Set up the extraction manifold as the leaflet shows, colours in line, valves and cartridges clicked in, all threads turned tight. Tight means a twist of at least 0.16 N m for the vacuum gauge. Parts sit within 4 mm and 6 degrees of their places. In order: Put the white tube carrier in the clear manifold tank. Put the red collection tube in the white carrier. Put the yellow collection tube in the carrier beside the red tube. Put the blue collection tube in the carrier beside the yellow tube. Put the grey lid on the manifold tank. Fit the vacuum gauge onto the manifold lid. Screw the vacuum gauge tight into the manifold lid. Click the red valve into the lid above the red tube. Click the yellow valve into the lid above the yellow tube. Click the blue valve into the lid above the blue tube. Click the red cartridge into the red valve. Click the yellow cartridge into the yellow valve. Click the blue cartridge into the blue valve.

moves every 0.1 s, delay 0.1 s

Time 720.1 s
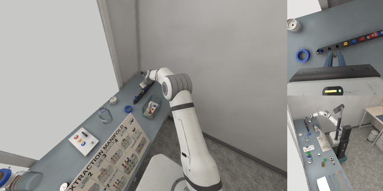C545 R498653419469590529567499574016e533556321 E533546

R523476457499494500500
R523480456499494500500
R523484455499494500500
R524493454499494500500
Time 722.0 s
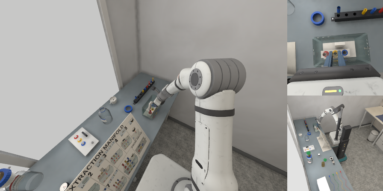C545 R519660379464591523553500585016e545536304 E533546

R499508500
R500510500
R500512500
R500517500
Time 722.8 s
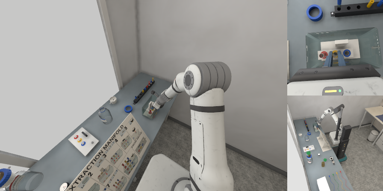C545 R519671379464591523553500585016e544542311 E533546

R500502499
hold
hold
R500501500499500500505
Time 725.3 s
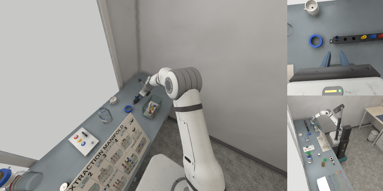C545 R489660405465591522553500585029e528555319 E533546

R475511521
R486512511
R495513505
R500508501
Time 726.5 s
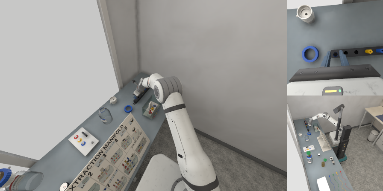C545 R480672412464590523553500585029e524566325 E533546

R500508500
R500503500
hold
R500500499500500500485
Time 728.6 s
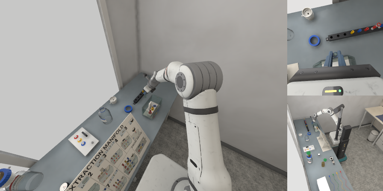C545 R508645398468590528565500576016e539538306 E533546

R543507478499506500500
R535517482499505499500
R524526488500504499500
R515531493
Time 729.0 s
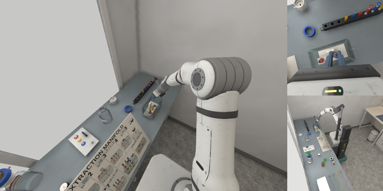C545 R523651390470591530571500570016e545535303 E533546

R507528497500501500500
R502520499
R500509499
R500503499
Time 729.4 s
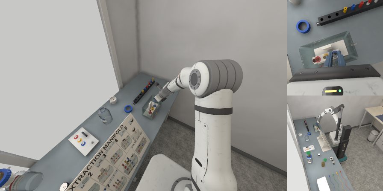C545 R525660389470591530572500570016e546538307 E533546

hold
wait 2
R499501500
R498503500
R499506499
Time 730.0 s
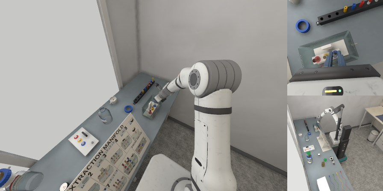C545 R525660389470591530572500570016e546539307 E533546

R500507499
R500510500
R500513500
R500517500
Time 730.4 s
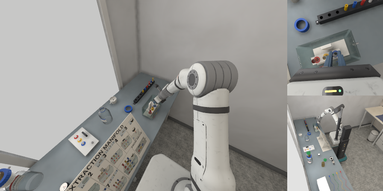C545 R525664389470591530572500570016e546541310 E533546

R500519500
R500517500
R499512500
R500506500
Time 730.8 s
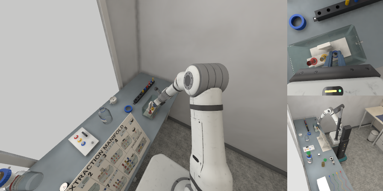C545 R525671389471591530572500570016e545544313 E533546

hold
hold
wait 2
R500501500500500500505
hold
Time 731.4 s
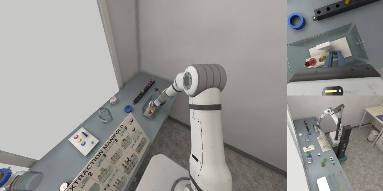C545 R525672389470590531572500570016e545545314 E533546

hold
hold
R500500500
hold
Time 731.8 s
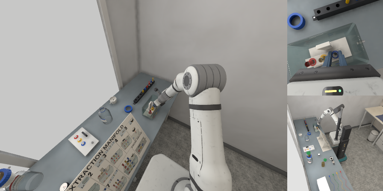C545 R525672389470590530572500570021e545545314 E533546

hold
hold
hold
hold
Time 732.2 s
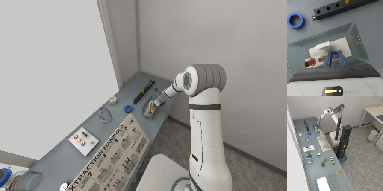C545 R525672389470590531572500570021e545545314 E533546

hold
hold
R500490500
R500481499
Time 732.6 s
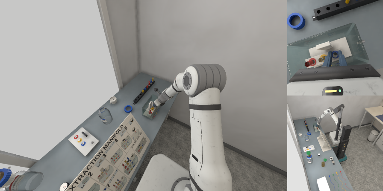C545 R525671389470590530572500570021e545544313 E533546

R499473499
R497471498500502500500
R488473494500506500500
R479476489500510500500
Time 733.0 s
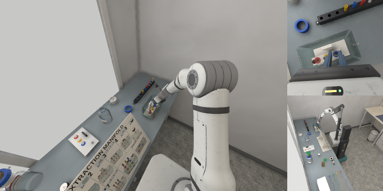C545 R523660388471590532574500567021e544537306 E533546

R475479487500512500500
R475482487499512500540
R477484488499511500540
R479485490500510500540
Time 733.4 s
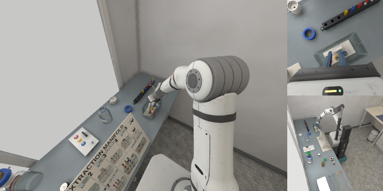C545 R512651383478591536585500553026e538531297 E533546

R481487490500510500540
R483488490500509500535
R483489491500509500500
R483489491500509501500
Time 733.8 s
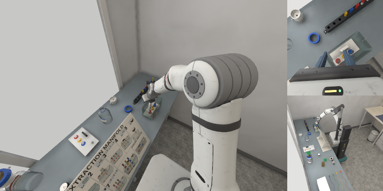C545 R505646378483591539591499542062e534528291 E533546

R483489491500509501500
R483488491500509500500
R482488490500509500500
R481487489500510500500
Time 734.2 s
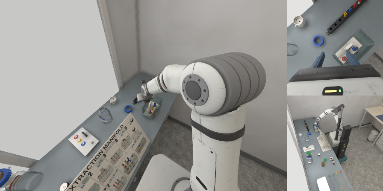C545 R497641375488590541596500530070e531526286 E533546

R479486488500511500500
R477484488500512501500
R473482486500513501500
R470480484500515500500
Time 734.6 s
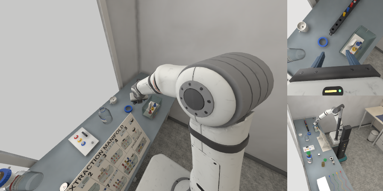C545 R487635369495590542599500513070e527524280 E533546

R468478482500516500500
R468479482500516501500
R475484486499512501500
R484489491499508500500
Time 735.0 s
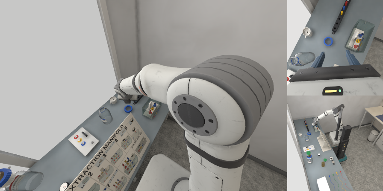C545 R475626362504591542600500492070e522524275 E533546

R493495497500504500500
R498499499
hold
hold
B498500500
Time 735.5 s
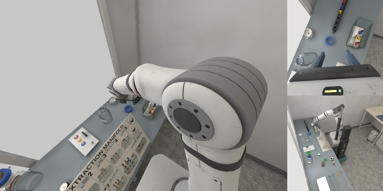C545 R473625361505590542599500488070e521524275 E533546

B491500500
B482500500
B473500500
B465500500
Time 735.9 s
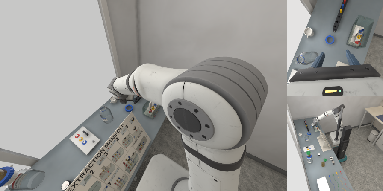C545 R473625361505591542599500488070e520524273 E532546

B458500500
B452500500
B449500500
B448500500
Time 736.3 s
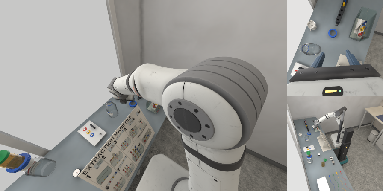C545 R473625361505591542599500488070e520524272 E533546

B449500499
B452500499
B457500499
B464500499
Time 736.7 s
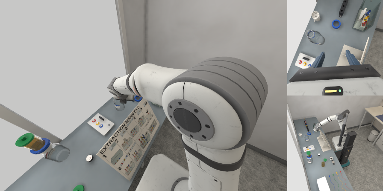C545 R473625361505590542599500488070e520524273 E533546

B472500499
B481500499
B490500499
hold
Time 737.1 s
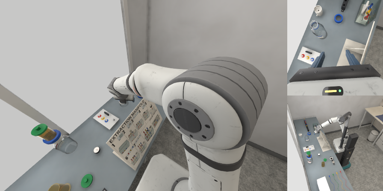C545 R473625361505590542599500488070e522524275 E533546

hold
hold
hold
R493505502500502500500 B500500500
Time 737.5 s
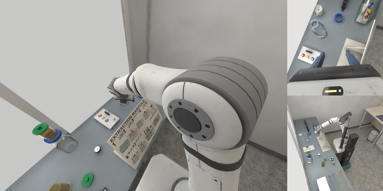C545 R473625361505591542599500488070e521524275 E533546

R485512504500504500500
R472522506501506500500
R462529508501508500500
R458534510501509500500
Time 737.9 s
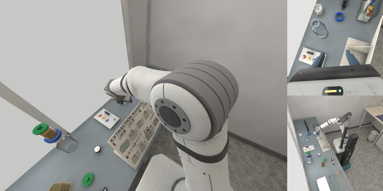C545 R464632363508590542598500481070e511530281 E533546

R457535510501510500500
R457534510502510500500
R457533510502510500500
R457534510501509500500
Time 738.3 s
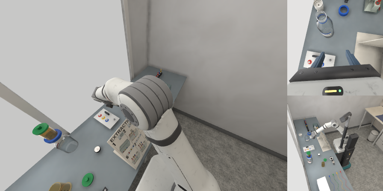C545 R446646367515589542594500467070e494547290 E533546

R457534509501509500500
R458534509501510500500
R459534509501509500500
R465532509501508500500
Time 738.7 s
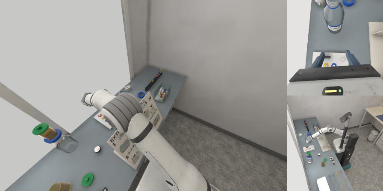C545 R428661371522589540588499453070e479570296 E533546

R471528507501506501500
R483522504501503501500
R494516502501501500500
R499508501
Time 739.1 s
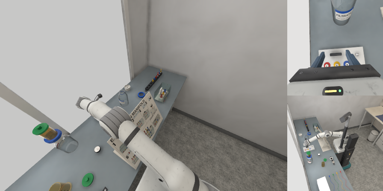C545 R418673373525588539585499447070e473586299 E533546

R500503500
hold
hold
hold
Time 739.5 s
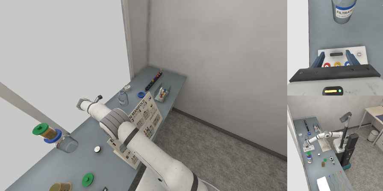C545 R418674374525588540585500447070e472586299 E533546

hold
R501504498
R502509496500499501500
R502515497
R501518499
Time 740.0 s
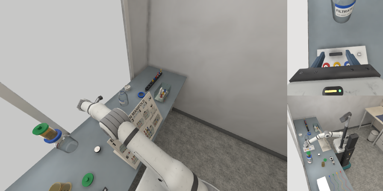C545 R419677373524588540585500447070e472586298 E533546

R501517500
R500511500
R500505500
hold
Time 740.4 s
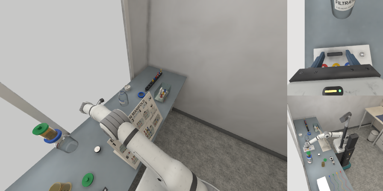C545 R419683372524588540585500447070e471589299 E533546

R500500500
R500500500500500500460
R500500500500500500460
R500500500500500500460
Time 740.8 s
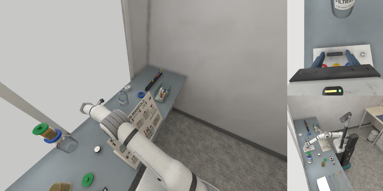C545 R419683373524588540585500447064e471589299 E533546

R500499500500500500460
R500499500500500500460
R500499500500500500490
R500499500500500500490
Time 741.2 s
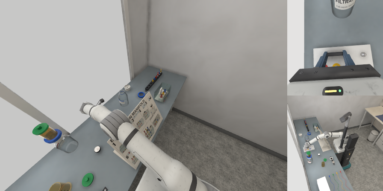C545 R419683372524588540585500447050e472589299 E533546

R500499500500500500490
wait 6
R500499499
hold
hold
R501490500
R501480500
R503469503500499500500
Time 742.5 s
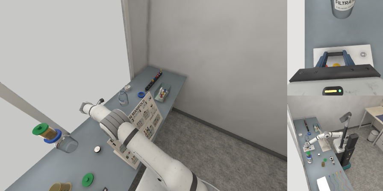C545 R419679372524588540585501448050e472586298 E533546

R506463506500497500500
R511456513500495500500
R515452517500494500500
R516451520500493499500
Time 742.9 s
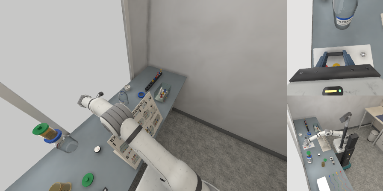C545 R423662378521588542588501453050e478574299 E533546

R516451519500493499500
R517451520500493500500
R519451520500492500500
R522455523500490500500
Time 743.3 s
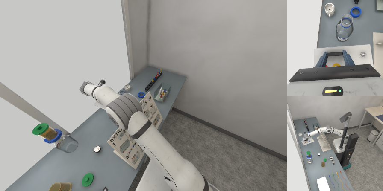C545 R430642386516588544593501464050e486563299 E533546

R526461526501489500500
R532472530501487500500
R536482533500485499500
R539492534500483499500
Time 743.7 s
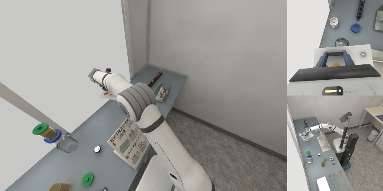C545 R443629399507588547598501483050e497554302 E533546

R541497533500483500500
R543499530501483500500
R542499527501484500500
R540500523500485499500
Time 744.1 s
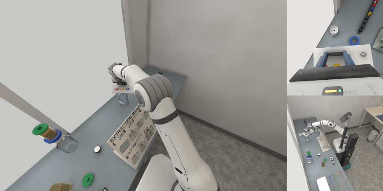C545 R460629412495587549600502508050e509550307 E533546

R538500521500485499500
R536500519500486500500
R536502516500487500500
R535504514500487499500
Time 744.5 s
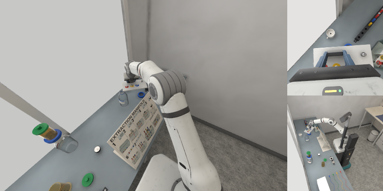C545 R476630421484587547596502528050e520549311 E533546

R535505513501487499500
R536506512501487500500
R537507511500487500500
R537508510500487500500
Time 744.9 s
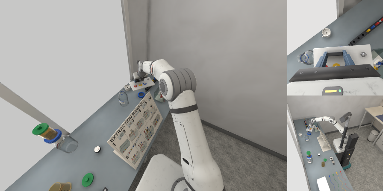C545 R491633426475586544589502546050e529550316 E533546

R538509509500487500500
R542509508500486499500
R546510507500485499500
R548511506500485500500
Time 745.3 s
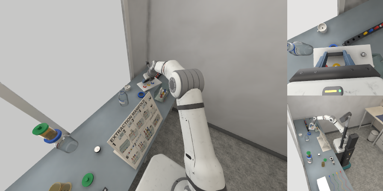C545 R509637430467586538578502563050e539554321 E533546

R550512504500484500500
R551512502501484500500
R550511501501485500500
R542511500500487500500
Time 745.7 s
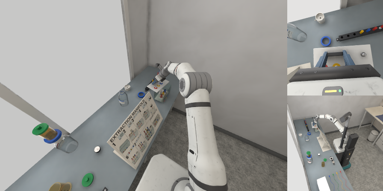C545 R530643431458586530561503579050e552561326 E533546

R532511500500491500500
R518511499500495499500
R506510499
R500506500
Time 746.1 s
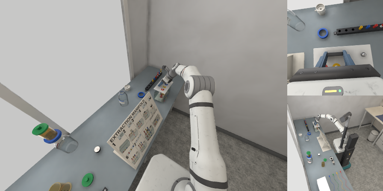C545 R539648431455586525554503584050e557566329 E533546

R500502500
hold
hold
hold
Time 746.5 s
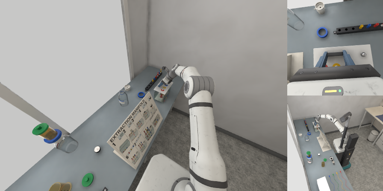C545 R539649432456586526554503584050e557566329 E533546

hold
R499504499500499501500
R499510499500498501500
R499512499
R500510499
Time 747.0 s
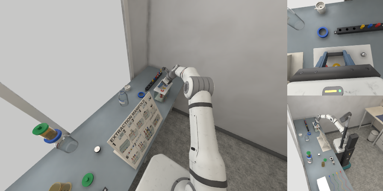C545 R539652431454585525552504585050e557568330 E533546

R502505499
R504501500
R505499501
R504499501
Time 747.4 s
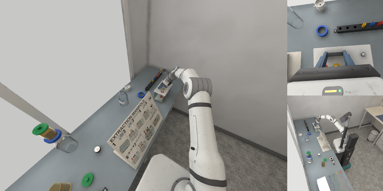C545 R539654431454585525552504585050e558569330 E533546

R502501500500500498500
R501504500500500497500
R500506499500500496500
R500506500499500496500
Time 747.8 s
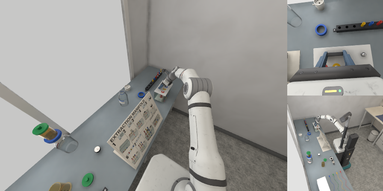C545 R540655432457587525552502585050e557569331 E533546

hold
R501503499
R502502499
hold
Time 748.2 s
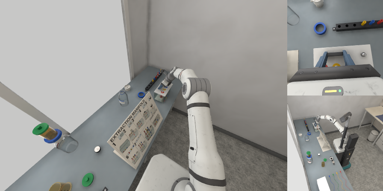C545 R540656432460588525552500585050e557569331 E533546

R502502500499500501514
hold
hold
hold
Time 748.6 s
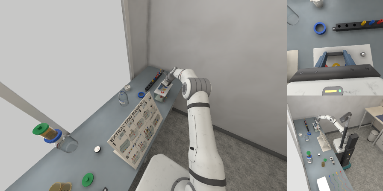C545 R540657432459588524552500585061e557570331 E533546

R500500499500500500500
hold
hold
hold
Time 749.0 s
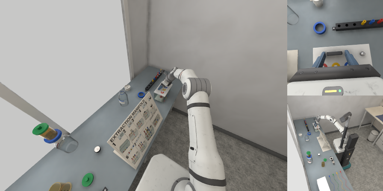C545 R540657432459588525552500585064e557570331 E533546

hold
R500491499
R499482499
R496477498
R491478495
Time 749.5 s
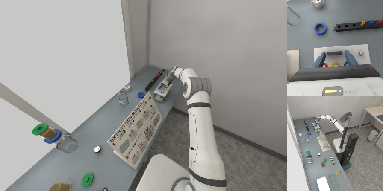C545 R540652432459588524552500585064e556567330 E533546

R478483488499500498500
R464486480498500497500
R455489475498500497500
R454490473498500497490
